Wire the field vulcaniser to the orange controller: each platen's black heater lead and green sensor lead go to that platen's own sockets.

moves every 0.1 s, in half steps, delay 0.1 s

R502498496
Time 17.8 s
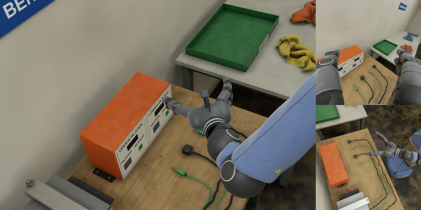C547 R517683430485530594598494518152t500408677i515590678m485590678e603581370

B498495500
B492484500
B485471500
B480461501
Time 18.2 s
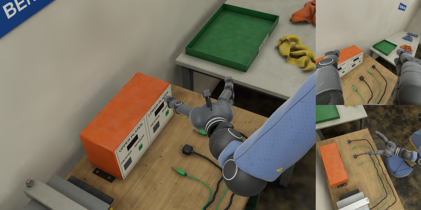C547 R521683434485530594598493518152t500408677i515590678m485590678e609581374

B478456501
B480458500
B484468500
B491482500
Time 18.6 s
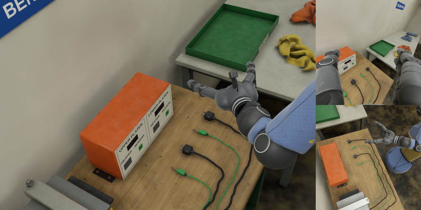C547 R538683448484531594598494518152t500408677i515590678m485590678e624581387

hold
hold
hold
hold
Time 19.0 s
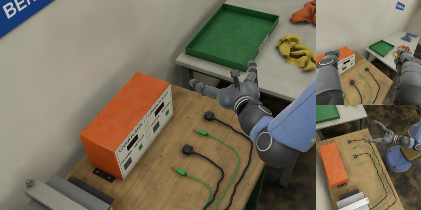C547 R537684447485530594598493518152t500408677i515590678m485590678e624581387

hold
hold
hold
hold
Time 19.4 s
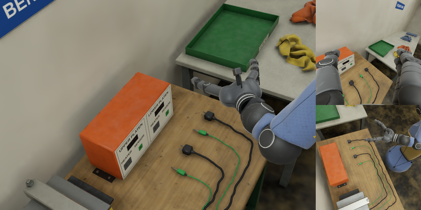C547 R539683448485530594598494518152t500408677i515590678m485590678e625581388

hold
R502496496
R502506496500498500500t500508500i500492500m500492500e496502491
R497520494499494497500t500512500i500488500m500488500e492504485
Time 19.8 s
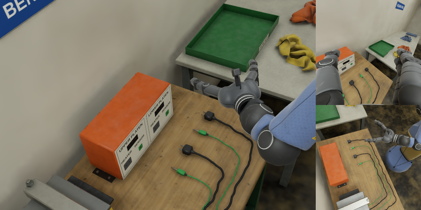C547 R538683448484530594598494518152t500408677i515590678m485590678e625581388

R490542490498486495500t500511500i500489500m500489500e482512495
R482568486498480492500t500509499i500490499m500490499
R479588484497474489500t500507500i500489500m500489500
R475598482497470489500t500506500i500489500m500489500
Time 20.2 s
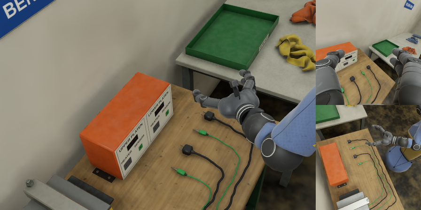C547 R535695446475532591595489529130t500423677i515575678m485575678e622583387

R475600482497470489500t500506500i500488500m500488500e455532526
R476600481496470486500t500507500i500489500m500489500e454534527
R476598481496470486500t500507500i500489500m500489500e453538536
R475598482495468488500t500508500i500489500m500489500e450542551
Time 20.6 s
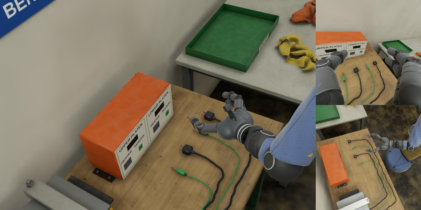C547 R528721442457538582583481552105t500432677i515559678m485559678e609592393

R474600484495468488500t500508500i500488500m500488500e450548569
R474598484495468488500t500509500i500488500m500488500e451554583
R474600484496468486500t500509500i500488500m500488500e452562599
R473598483496466486500t500510500i500488500m500488500e455580639
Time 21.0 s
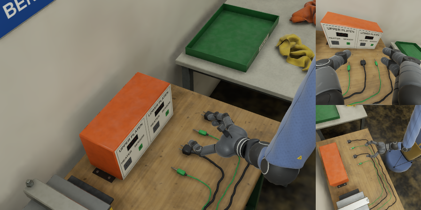C547 R522744439443546569566476571081t500442677i515545678m485545678e599603409

R473598483495466488500t500509500i500488500m500488500e464590653
R474600486495468488500t500510500i500488500m500488500
R475596487495470488500t500511500i500487500m500487500e481584617
R477588483497472489500t500512500i500489500m500489500e493606650
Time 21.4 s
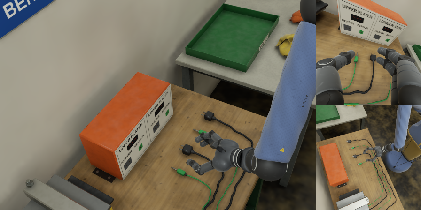C547 R515766435434554553546473585055t500454677i515531678m485531678e591621434

R481580490498478492500t500512500i500494500m500494500e504624667
R486568497497482494500t500513500i500497500m500497500e515624651
R488550496497486496500t500513500e518604616
R494534494t500508498i500493498m500493498e514578580
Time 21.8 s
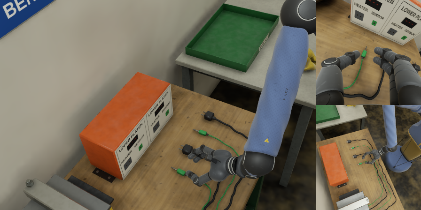C547 R512781434431558543533472590035t500467677i515525678m485525678e592640457

R498518495500494500500t500503500i500499500m500499500e512548550
R499506497t500502500
hold
hold
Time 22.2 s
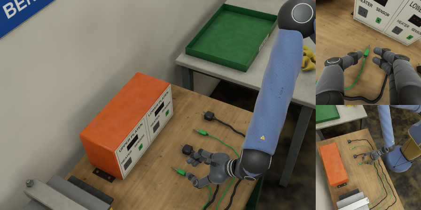C547 R511785433430558541530472591027t500474677i515523678m485523678e593651468

Ri500501500m500501500
hold
hold
R501494494
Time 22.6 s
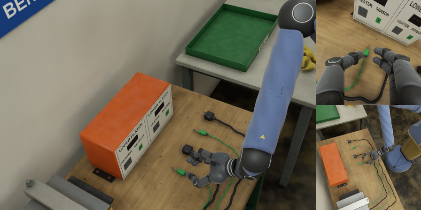C547 R511785434430559541530472591027t500474677i515524678m485524678e594651468

hold
R503496495
hold
hold
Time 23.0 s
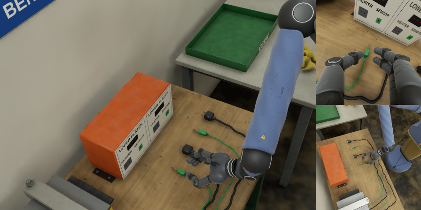C547 R511785433430559541530472591027t500474677i515524678m485524678e593650468

R493506501500502500500e500522513
R486516504500504500500e496544520
R477528508500506500500e494564528
R472534510500506500500e496578534
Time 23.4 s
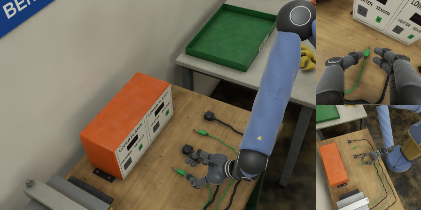C547 R508788434431559543532472590027t500474677i515524678m485524678e592658471

R475534509500506500500e498580533
R482530508t500505500i500495500m500495500e500562525
R488522505t500509500i500493500m500493500e501546519
R492516502t500510497i500492498m500492498e505540521
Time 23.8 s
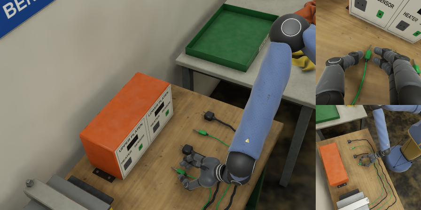C547 R503795437433559544535472590023t500476677i515522678m485522678e592669475

R497508501t500503500i500497500m500497500e507528517
Rt500504500i500495500m500495500
R502498496t500498501m500501501
Rt500505498i500496498m500495498
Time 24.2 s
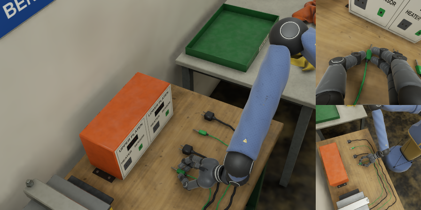C547 R503797437432559544535472590011t500482677i515515678m485517679e592674477

Rt500520491i500486494m500484493
Rt500532482i500477488m500474487
Rt500534480i500477488m500470485
Rt500529482i500484492m500465483
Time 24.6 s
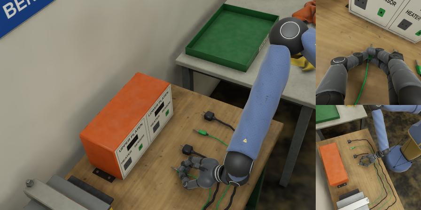C547 R503797437432559544535472590000t500490673i515500671m485520678e592674477

R501494498t500527484i500488494m500463482
R496484500t500528483i500488493m500462481
R489470503t500529483i500488493
R470454514500502500500
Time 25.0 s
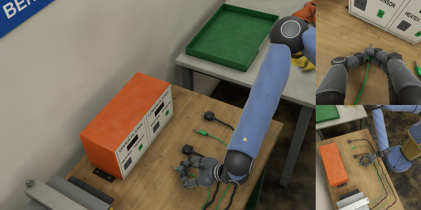C547 R502795438432559544535473590000t500490673i515499671m485520678e593673477

R450444526
R434450535
R427466540499500497500
R433480537
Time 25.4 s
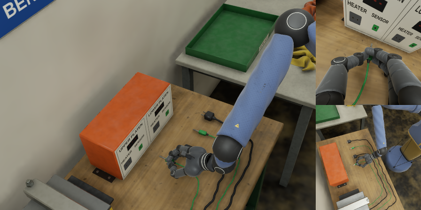C547 R488785446434560545536472589000t500490673i515499671m485520678e596668480

R444488529e501504503
R460496520e499508502
R475498514t500528483i500487493m500461480e499508502
R490498506
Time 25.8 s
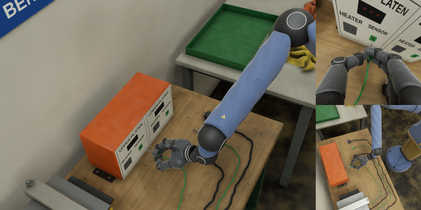C547 R478784451434560545535472589000t500490673i515499671m485520678e596668480

hold
hold
R502498496
R499498497
R492500502498504499500
